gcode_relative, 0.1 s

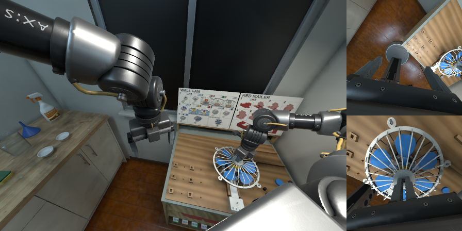R 318 -503 1037, 0 0 -100, 22 -98 0, 8. L 382 -61 1302, 0 0 -100, 0 -100 0, 110. Base. Head -22 39. Camera 129 -32 1637, 72 -29 -63, -37 -93 0

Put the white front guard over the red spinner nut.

T1 G91 G1 X0.0 Y0.0 Z0.0 A0.0 B0.0 C0.0 S25.6
